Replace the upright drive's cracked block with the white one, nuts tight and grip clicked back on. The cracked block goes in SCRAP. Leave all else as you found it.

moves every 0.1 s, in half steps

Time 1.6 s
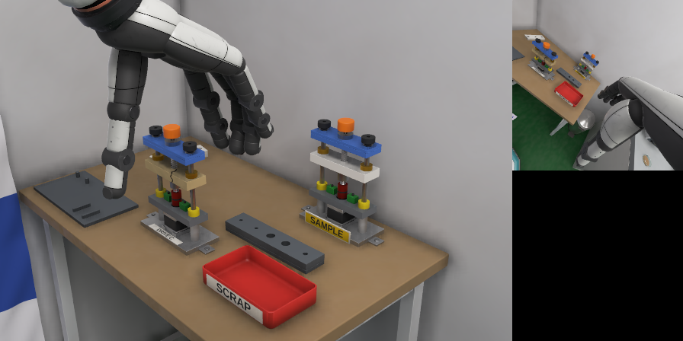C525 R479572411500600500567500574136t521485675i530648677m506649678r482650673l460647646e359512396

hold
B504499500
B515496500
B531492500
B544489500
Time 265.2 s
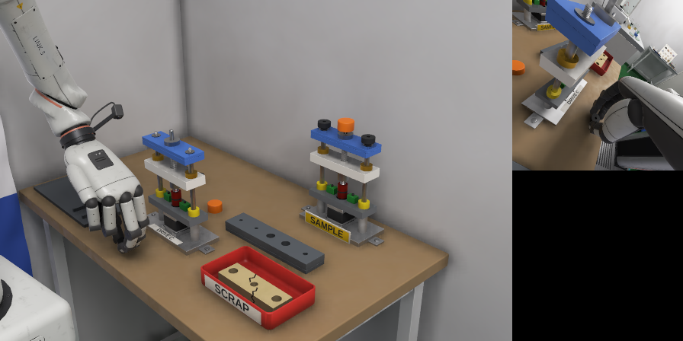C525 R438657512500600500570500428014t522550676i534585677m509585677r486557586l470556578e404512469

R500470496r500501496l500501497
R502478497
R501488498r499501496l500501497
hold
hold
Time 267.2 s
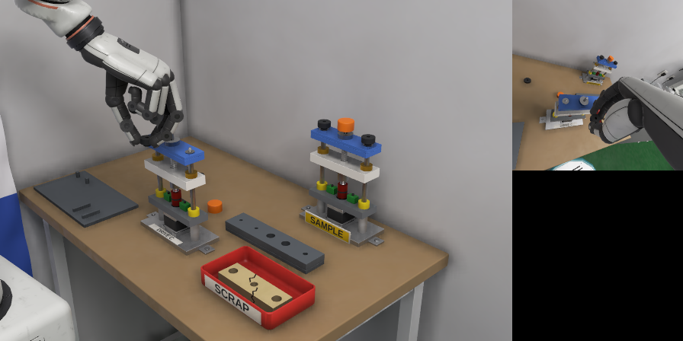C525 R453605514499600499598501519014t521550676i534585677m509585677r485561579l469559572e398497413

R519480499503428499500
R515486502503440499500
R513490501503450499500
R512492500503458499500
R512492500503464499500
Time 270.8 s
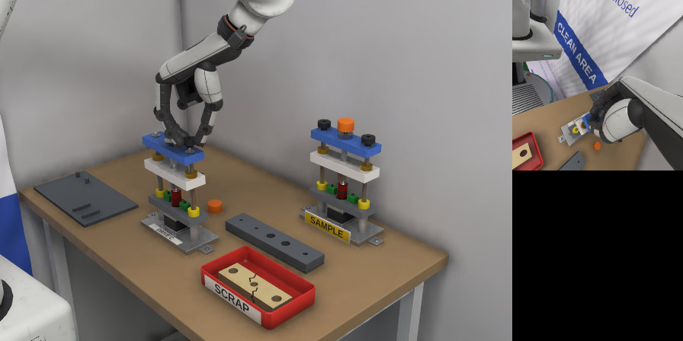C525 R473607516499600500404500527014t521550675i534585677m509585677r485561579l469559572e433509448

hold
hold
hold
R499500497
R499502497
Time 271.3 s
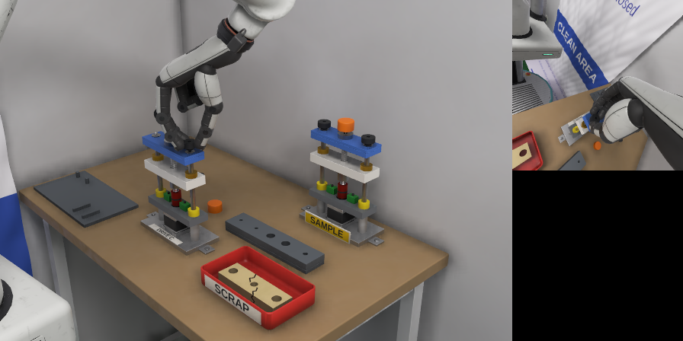C525 R473609516500600500404500527014t521550676i534585677m509585677r485561579l469559572e434509449

Rt501519494i498488496m500489495
hold
hold
R500502496
R500504496
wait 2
R500502496500526500500
R500500496500554500500
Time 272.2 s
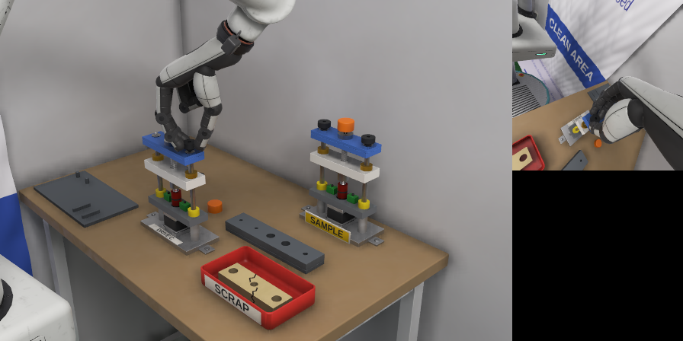C525 R472609516499600500406499534014t520549676i534584677m509585677r485561579l469559572e433508447

R500498496501566498500
R500498496501564498500
R500494496501550498500
R500488496501534498500
R500488496501518498500
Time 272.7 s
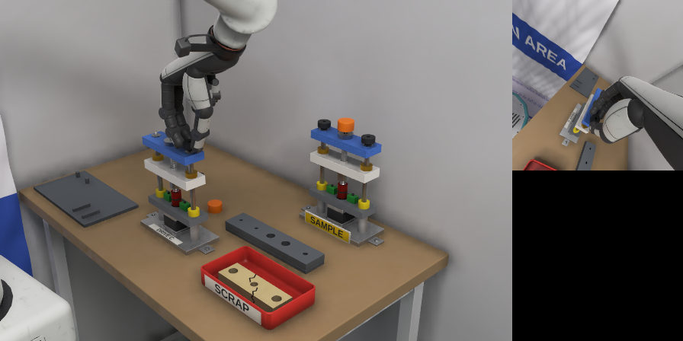C525 R472609515499600499434500576014t520550676i534584677m509586678r485561579l469559572e424502438

hold
hold
R501496498501532498500
R500502500501564498500t504519493m499488494
R499500497502582497500
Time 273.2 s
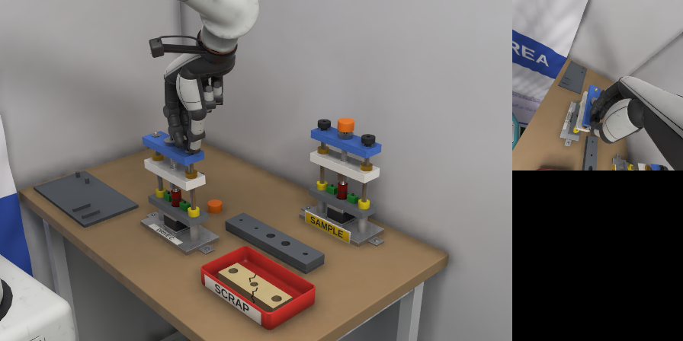C525 R472609515499600499461500592013t521550676i534584677m509585677r485561579l469559572e419500433

R499500497502586497500
R499498497502582497500
R499498497501572498500
R498498499501560498500
R499498497500552496500
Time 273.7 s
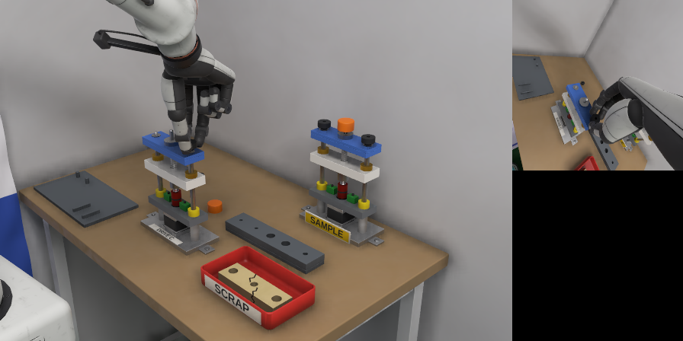C525 R472609515498600500527501596013t521550676i534584677m508584676r485561579l469559572e402497422

R499498497500544496500
R498498499499538497500
R498498499499534497500
R498498499501530498500t501520494m500490496
R498498499500528500500
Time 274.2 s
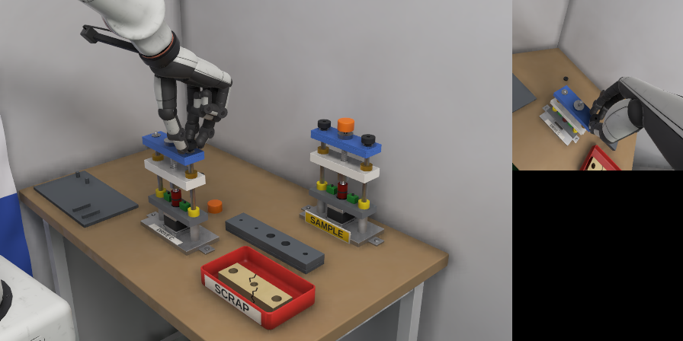C525 R471609516500600500558500582013t521550676i534584677m508585677r485561579l469559572e397497417

R500498500500528500500
R500500500498528499500
R498498499498530499500
R498500499500532500500
R498500499500536500500
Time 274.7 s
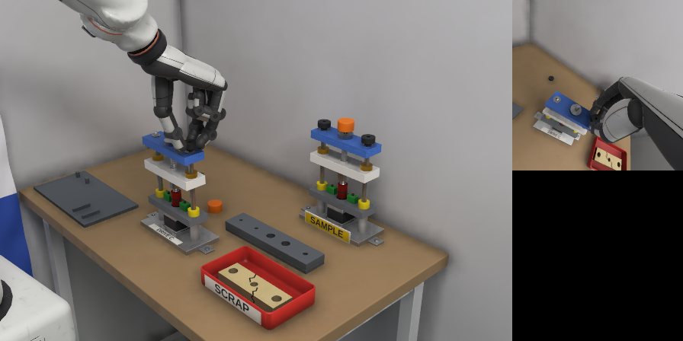C525 R471609516500600501578500562013t520550676i534584677m509585677r485561579l469559572e397497416

R498500499498542499500
R500500500498550499500t504520493
R500500500498564499500
R500500500498582499500
R499500502498594499500
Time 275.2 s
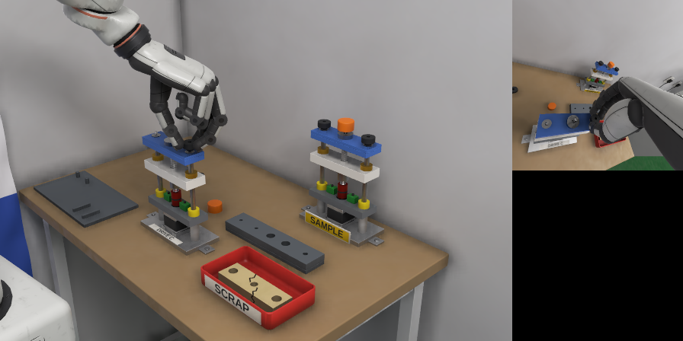C525 R471609516500600501600499507013t521550676i534584677m509585677r485561579l469559572e401497423

R501498503497600501500
R501498503497602501500
R502498501497606501500
R502498501499608502500
R502498501499606502500
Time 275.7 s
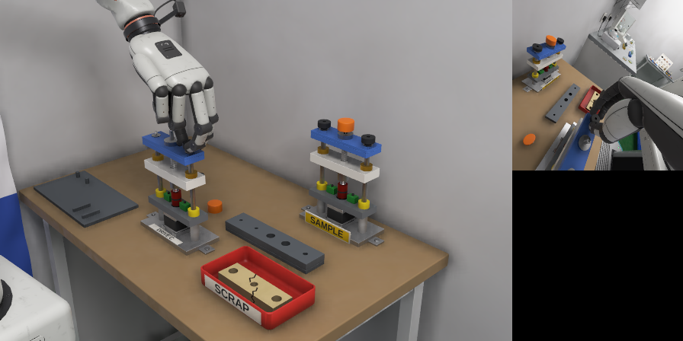C525 R472609517501600501562500422014t520550676i534584677m509585677r485561579l469559572e411502449

R503498499498606503500
R504498500498608503500
R503498499501608503500
R504498497501606503500
R504498497503606504500
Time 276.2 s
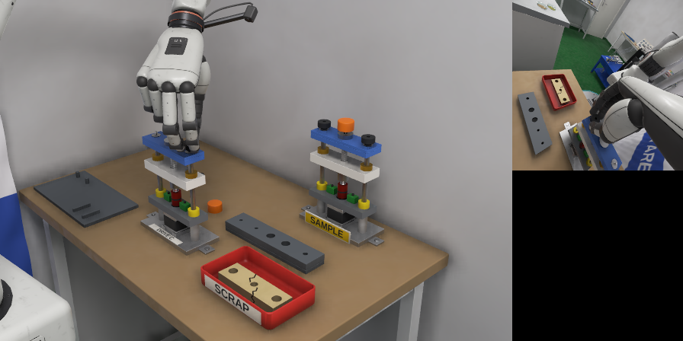C525 R472609517501600499468500405013t520550676i534584677m509585677r485561579l469559572e425514465

R504498497503606504500
R502498497503606502500
R502498497503606502500
R502496497503592502500t503513496i498492497m500493497
R501496498503560502500t501503499i499498499m500498499
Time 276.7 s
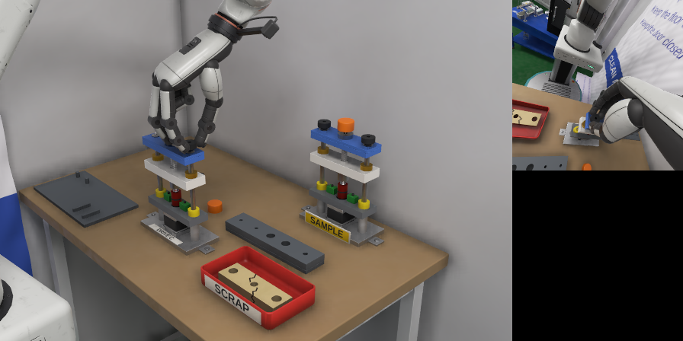C525 R473609516501600498408500462014t520550676i534584677m509585677r485561579l469559572e436516461

R501496498505528503500t500499500i500501500m500501500
Rt500498500i500501500m500501500
R501498498503502502500t500498500i500501500m500502500
R498498499t500498500i500502500m500502500
Rt500497500i500503500m500503500
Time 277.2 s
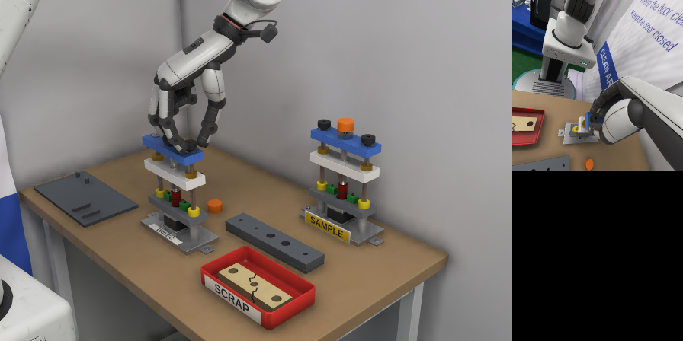C525 R473609516500600500403500474020t520547676i535588678m509589678r485561579l469559572e436515458

hold
Rm500501500
Rt500498500r500499502l500499502
Rt501498500i499500500r501500505l499499505
Rt501498501i499501500r501498505l500498506
Rt501498501r501497509l502496506
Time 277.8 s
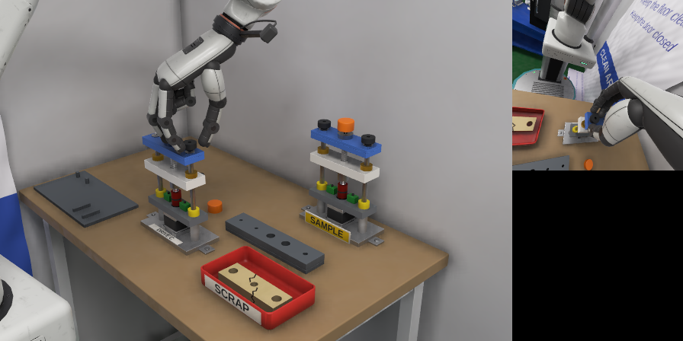C525 R473609516500600500403500474026t521543676i534590678m509591678r486560584l468558577e436515458

Rm500501500r500497507l502497505
Rr499501505l501499505
R498498499500478500500r499500503
R498498499500450500500r500500503l501500502
R497500501500422500500r500499502l501500502
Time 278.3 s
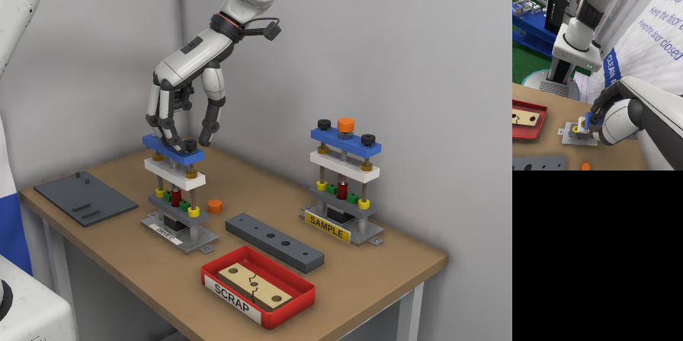C525 R473609516499600500410500457028t521542677i534591678m509591678r486558592l469555583e436516461

R496500503500404500500r500499502
R495500502498392499500
R496498500499390497500
R496498500499392497500
R496498500498390499500
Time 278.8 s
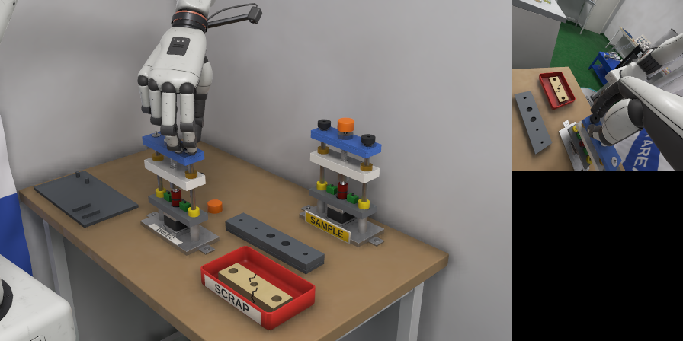C525 R472609517500600501473501404028t521542677i534591678m509591678r486557594l470555585e425513464

R497498498497390498500
R497496498499392497500
R497496498501392498500
R497496496501390498500
R496498495501392498500
